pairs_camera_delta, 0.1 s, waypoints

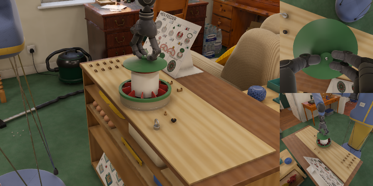R 25 -153 1391, -1 88 48, -66 -37 66, 23, tips 0 -25 158, 15 22 160, -15 18 160. Base. Camera 706, -1 -89 -46

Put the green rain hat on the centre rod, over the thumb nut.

position x=+0 y=+5 z=+2 rotation rx=+0.0 ry=+0.0 rz=+0.0 grip=-15 thumb thumb_x=+0 thumb_y=+8 thumb_z=-3 index index_x=+0 index_y=-10 index_z=-5 middle middle_x=+0 middle_y=-8 middle_z=-4 | base forward=+0 left=+1 turn_left=+0.0
